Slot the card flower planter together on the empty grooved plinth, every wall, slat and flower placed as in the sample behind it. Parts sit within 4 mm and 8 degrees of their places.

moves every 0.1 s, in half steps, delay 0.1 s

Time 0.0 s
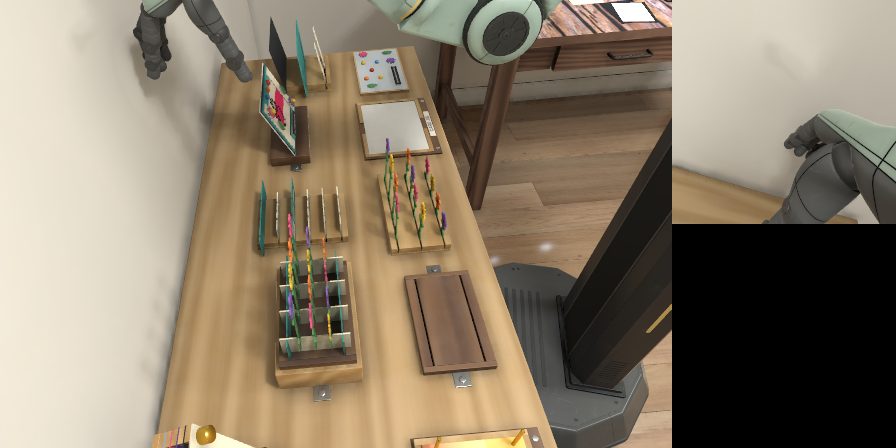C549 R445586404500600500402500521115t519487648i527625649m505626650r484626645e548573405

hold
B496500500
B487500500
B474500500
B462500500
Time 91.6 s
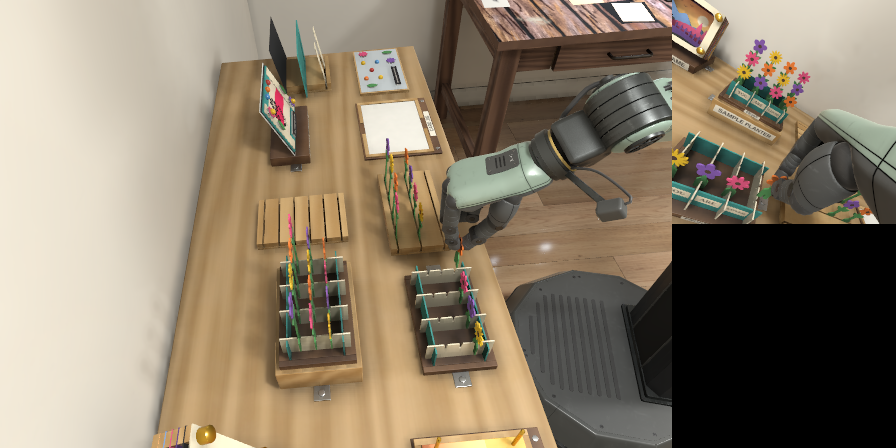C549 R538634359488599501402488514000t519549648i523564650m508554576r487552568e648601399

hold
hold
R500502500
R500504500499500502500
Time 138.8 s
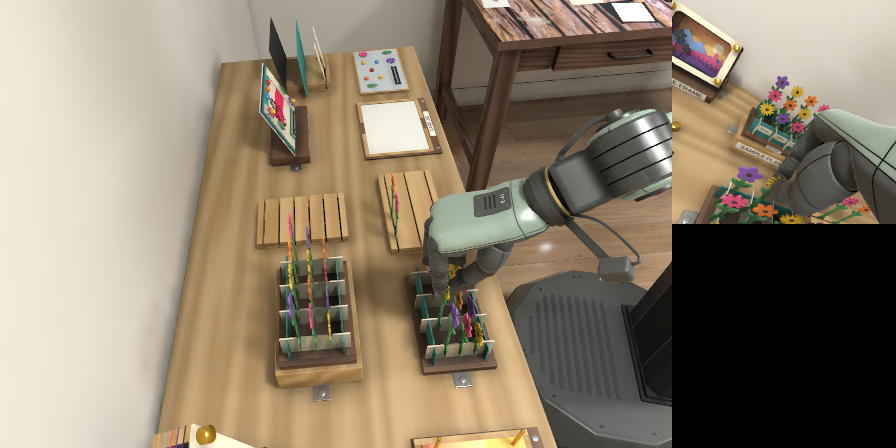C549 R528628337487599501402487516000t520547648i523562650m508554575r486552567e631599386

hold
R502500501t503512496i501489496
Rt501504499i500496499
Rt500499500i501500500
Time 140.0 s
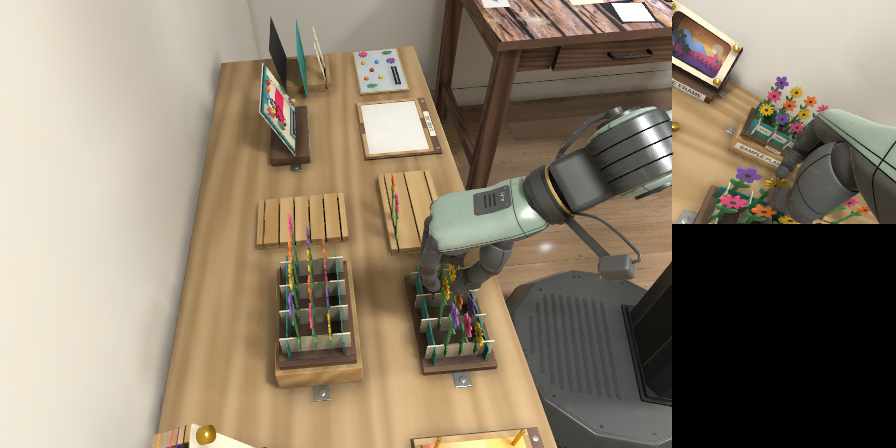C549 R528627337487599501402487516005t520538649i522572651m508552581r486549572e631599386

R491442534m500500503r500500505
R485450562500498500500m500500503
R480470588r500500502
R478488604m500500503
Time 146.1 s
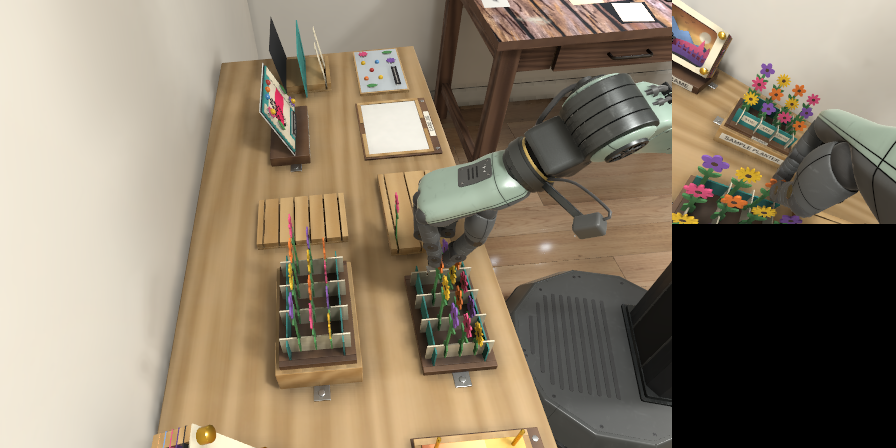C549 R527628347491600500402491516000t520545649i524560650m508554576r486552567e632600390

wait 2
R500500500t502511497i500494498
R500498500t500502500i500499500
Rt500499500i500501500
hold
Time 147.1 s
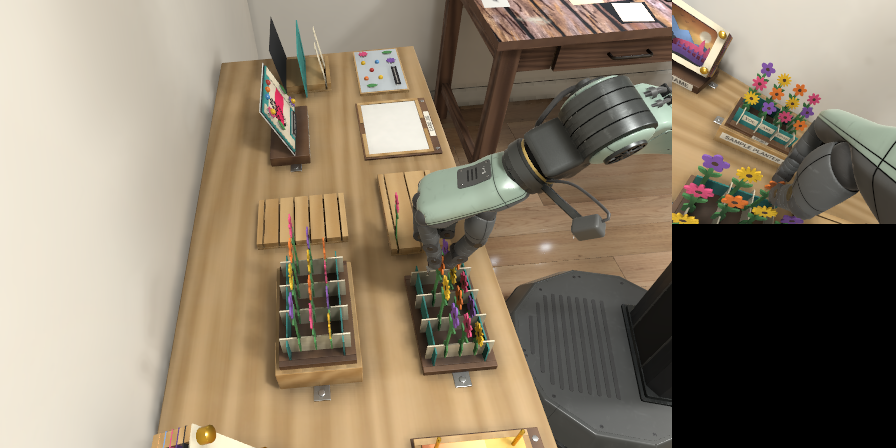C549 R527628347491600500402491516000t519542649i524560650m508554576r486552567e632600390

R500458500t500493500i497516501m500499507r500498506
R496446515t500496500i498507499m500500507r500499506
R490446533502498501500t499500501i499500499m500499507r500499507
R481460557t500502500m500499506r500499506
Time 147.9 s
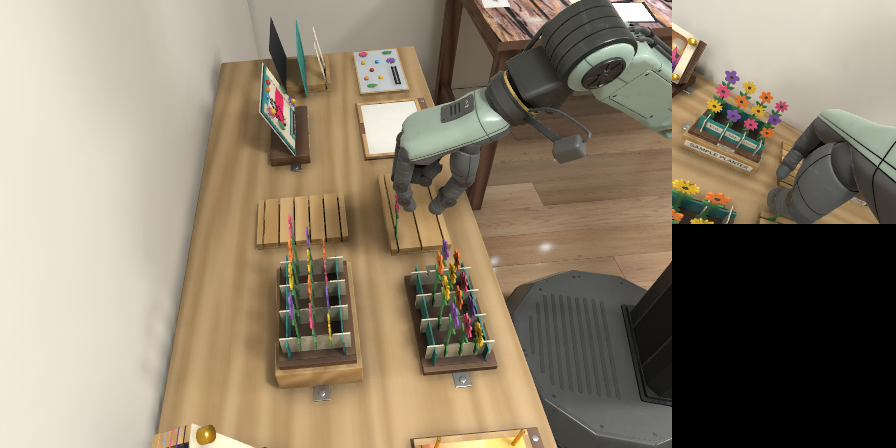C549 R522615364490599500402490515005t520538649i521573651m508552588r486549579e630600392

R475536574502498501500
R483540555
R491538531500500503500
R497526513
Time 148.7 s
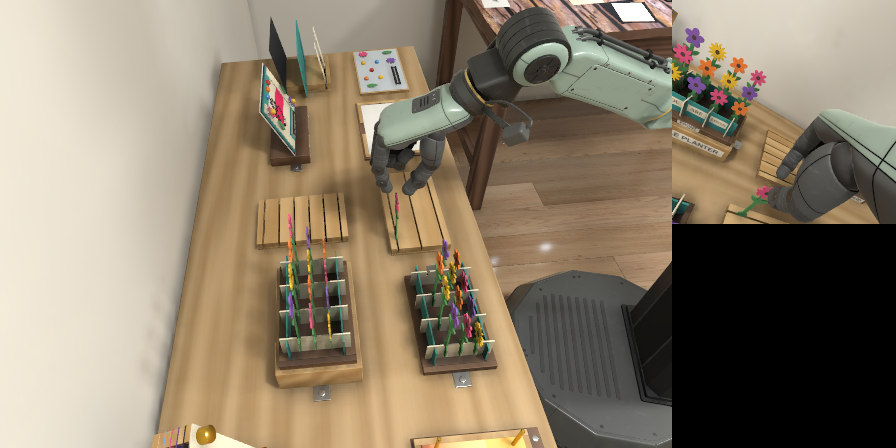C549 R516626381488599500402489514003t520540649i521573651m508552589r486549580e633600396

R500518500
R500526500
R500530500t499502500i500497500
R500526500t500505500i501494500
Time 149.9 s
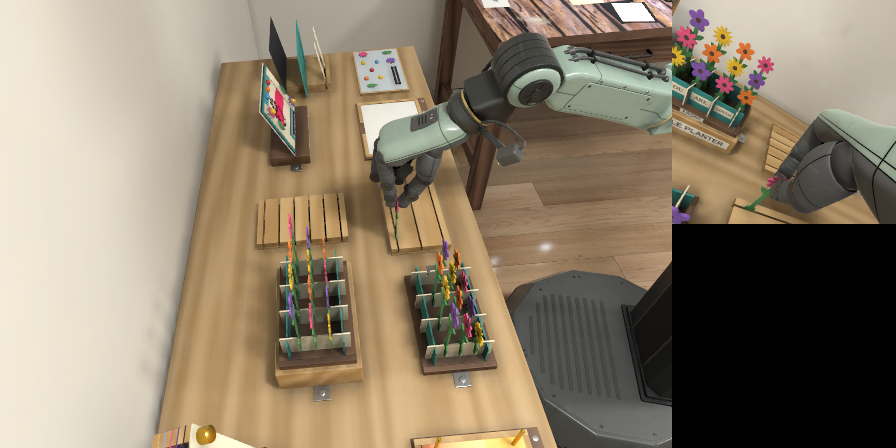C549 R516633381488599500402488514000t519546649i522563651m508552589r486549579e635601396

R500476500t502517494i503484494m500500496r500500497
R502462497m500500496r500500497
R509448482m500500496r500500497
R515440464m500500496r500501497
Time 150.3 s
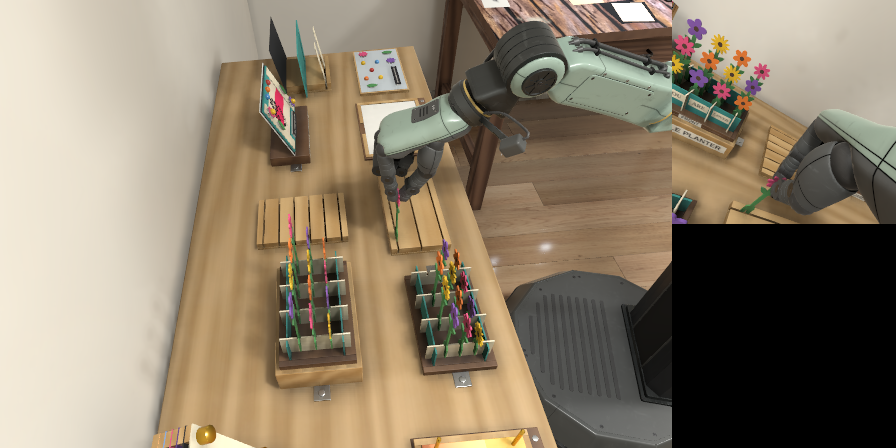C549 R516628381488599500402488514000t519547649i523562650m508552583r486549574e634600396

R526446444m500500496r500501497
R532460429
R534480423m500501497r500501497
R534500427
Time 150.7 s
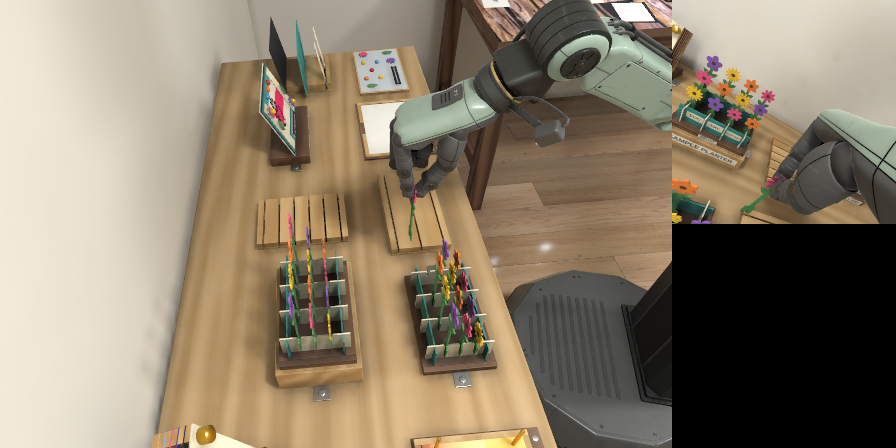C549 R522617370488599500402488514000t519547649i523562650m508552579r486550571e633600394

R525520448500500500500
R512528471m500501499r500501498
R504520488
R501508498
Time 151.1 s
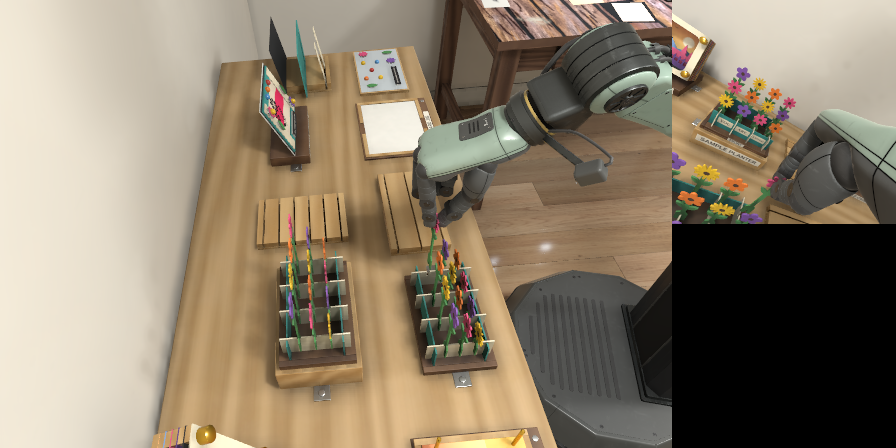C549 R527620358488599501402488514000t519547649i523562650m508554576r486551568e635600393

hold
hold
R500498500502504501500
R499500502500508503500
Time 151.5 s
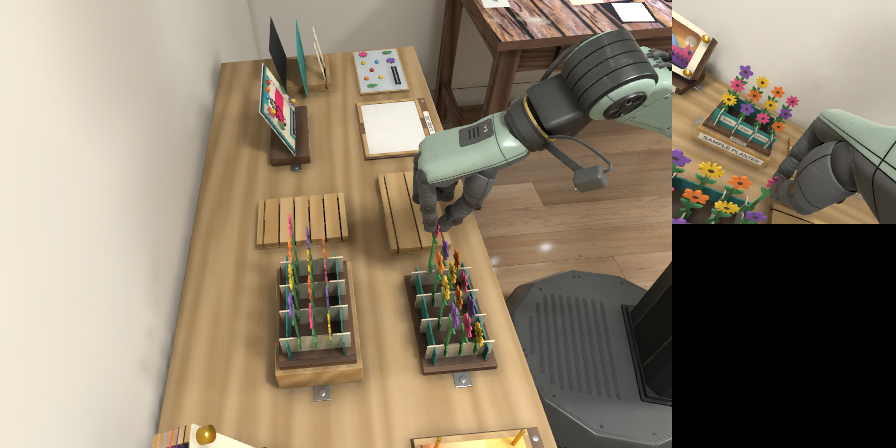C549 R527621357488599500402488514000t519547649i523562650m508554576r486551567e635600393

R500506500t503517494
R500510500
R500514500
R500516500
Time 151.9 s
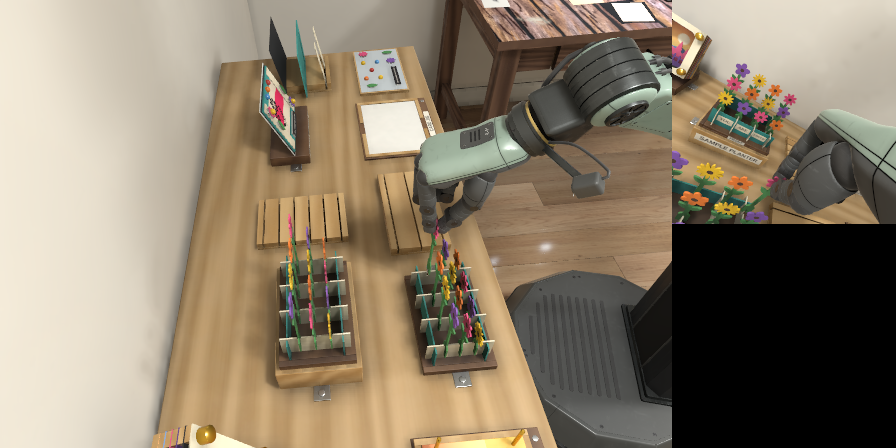C549 R527622358487599501402487517000t520547649i523562650m508554576r486551567e636601393

R500518500
R500522500
R502524501
R502522501
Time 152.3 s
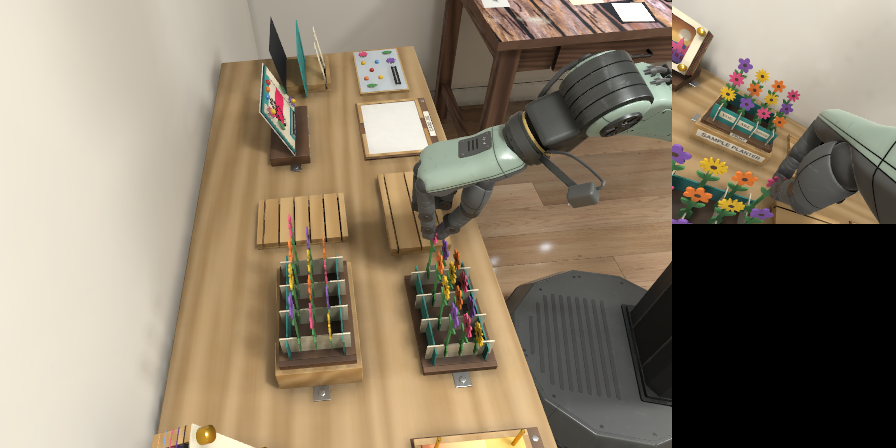C549 R527626358487599501402487517000t520548649i523562650m508554576r486551567e637601394

R500514500
hold
hold
hold
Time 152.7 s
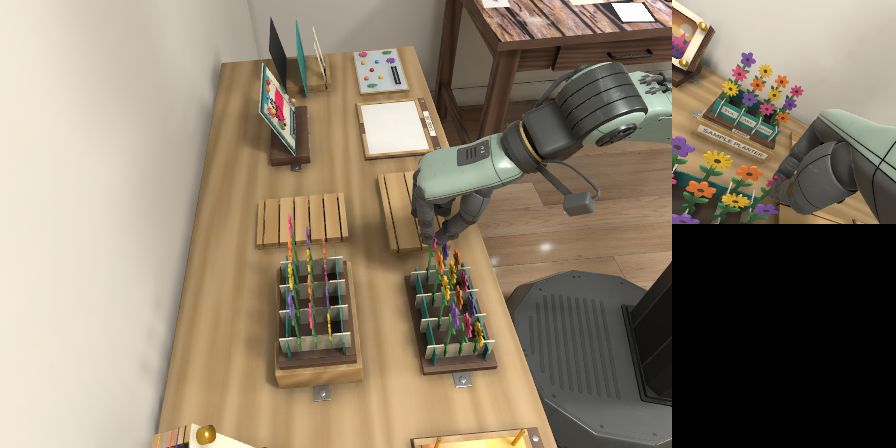C549 R527628358487599501402487517000t520548649i523562651m508554576r486551567e638601394

R500500500t502508497i501492497
R500498500t499500500i500499500
Rt500499500i500501500
R500498500
Rt501500500i500501500
Rt500499500
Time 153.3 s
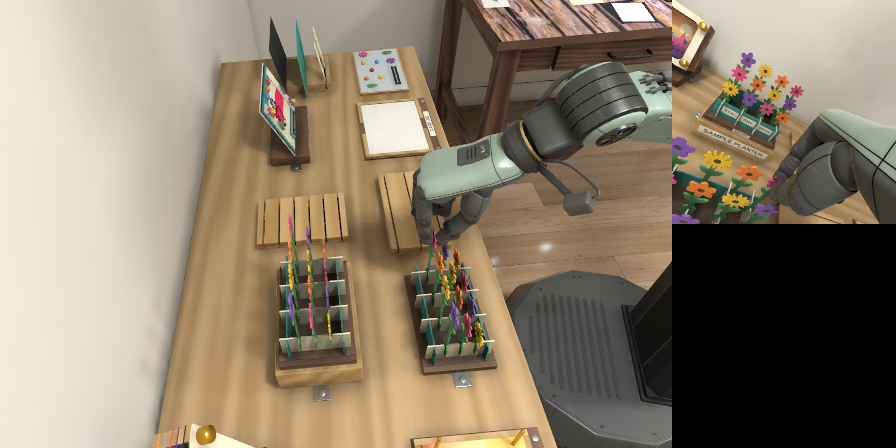C549 R527628358487599501402487517000t519545649i523564651m508554576r486551567e638601394

R500496500t500495500i499505500m500500501r500500501
R500476500t500492500i498509499m500499506r500498506
R500454500t500500499i499502500m500498509r500497508
R504442501t500499500i499502500m500499508r500497508
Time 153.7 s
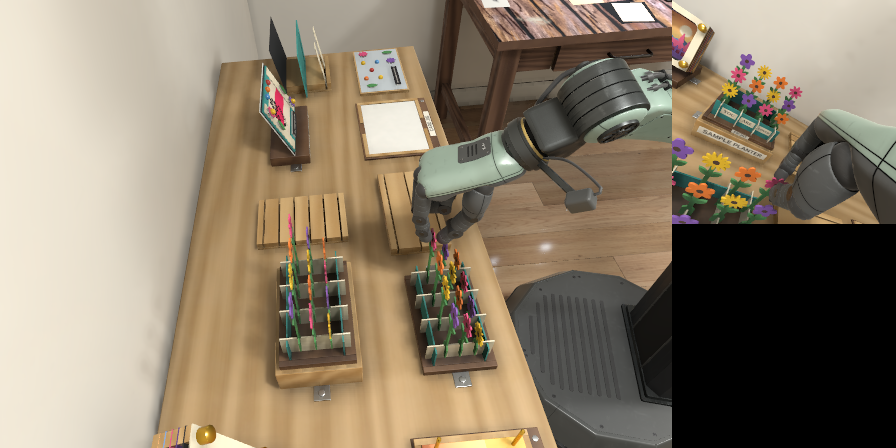C549 R527626358487599501402487517001t519541649i522569650m508554578r486551569e637601394

R510436500t500497500i499503500m500501504r500499506
R513436500t500492500i499507499m500500503r500500504
R514440501t500490500i499510500m500500503
R512450501t500489500i499511500
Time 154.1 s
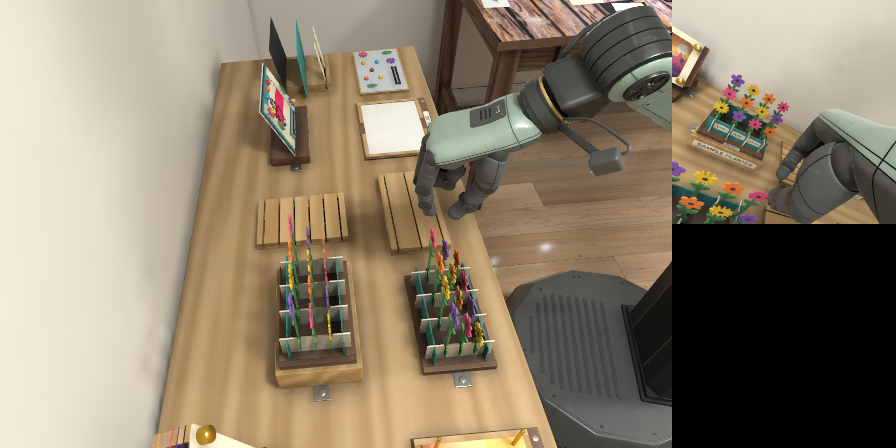C549 R529612358486599501402486517007t519538649i521573650m508553586r486548578e634600392

R507464501t500489500i499511500m500500502r500500501
R503482500i499508500
Rt500497500
Rt500499500
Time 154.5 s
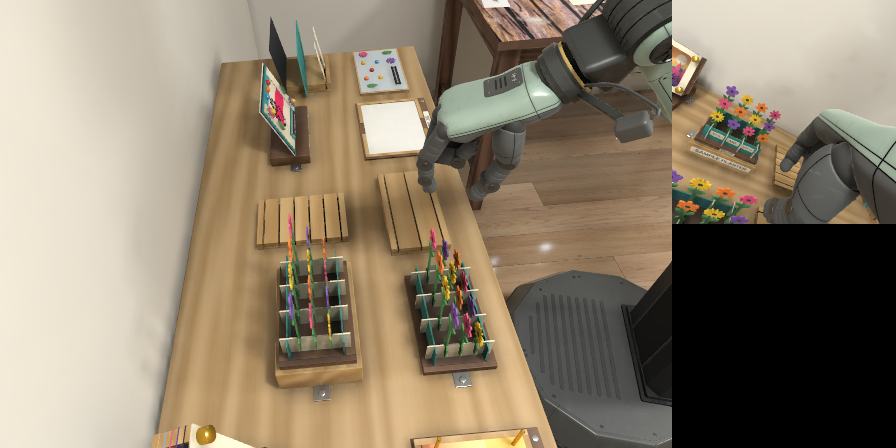C549 R531604358486599501402487517026t519525649i520586650m508553589r486548579e631600390

hold
hold
hold
hold
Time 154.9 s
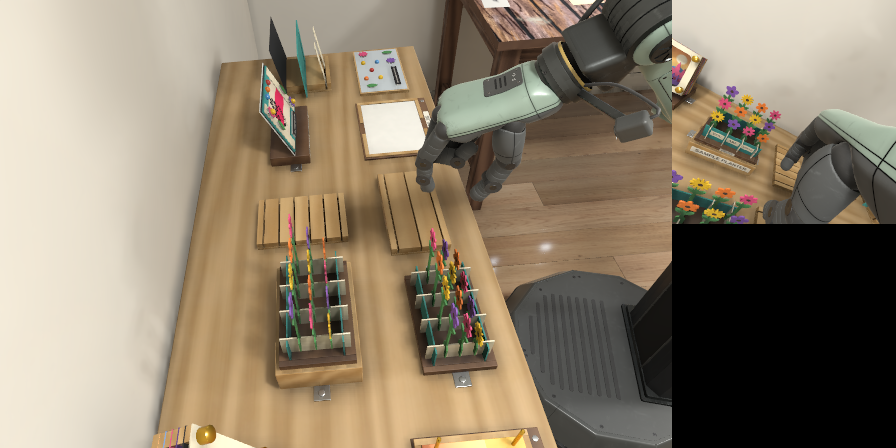C549 R531604358487599501402487517027t519524649i520588650m508553589r486548580e631600390

hold
hold
hold
hold
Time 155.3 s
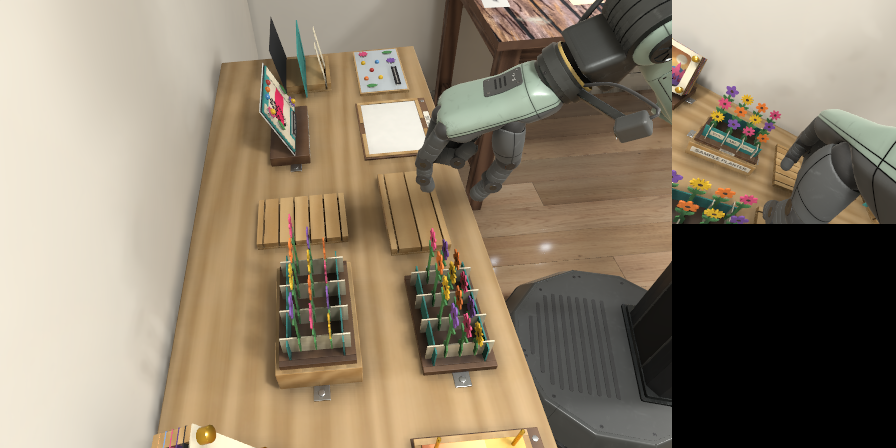C549 R531604358487599501402487517027t519524649i520588650m508553589r486548580e631600390

done
